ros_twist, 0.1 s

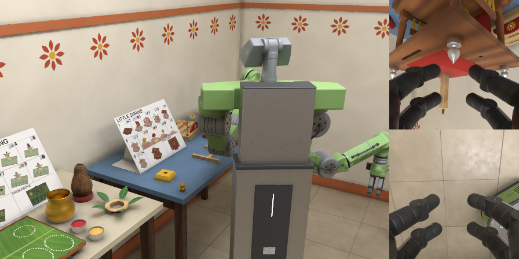R 182 -565 -22, 0 0 -100, -84 54 0, 30, tips 19 -23 147, 18 23 147, -18 23 146, -18 -23 146. L 745 18 290, 78 16 -60, -21 98 -1, 30, tips 19 23 146, 18 -23 146, -18 -22 146, -18 22 146. Base. Camera -1466 321 895, 94 -3 -34, -3 -100 0

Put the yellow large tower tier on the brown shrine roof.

right_twist: {linear: {x: 0.000, y: 0.001, z: 0.070}, angular: {x: 0.00, y: 0.00, z: 0.00}}
right_gripper: {position: 0.030}
right_thumb: {thumb_x: 0.000, thumb_y: 0.000, thumb_z: 0.000}
right_index: {index_x: 0.000, index_y: 0.000, index_z: 0.000}
right_middle: {middle_x: 0.000, middle_y: 0.000, middle_z: 0.000}
right_ring: {ring_x: 0.000, ring_y: 0.000, ring_z: 0.000}
left_twist: {linear: {x: 0.001, y: -0.001, z: 0.070}, angular: {x: 0.00, y: 0.00, z: 0.00}}
left_gripper: {position: 0.030}
left_thumb: {thumb_x: 0.000, thumb_y: 0.000, thumb_z: 0.000}
left_index: {index_x: 0.000, index_y: 0.000, index_z: 0.000}
left_middle: {middle_x: 0.000, middle_y: 0.000, middle_z: 0.000}
left_ring: {ring_x: 0.000, ring_y: 0.000, ring_z: 0.000}
cmd_vel: {linear: {x: 0.000, y: 0.000}, angular: {z: 0.00}}
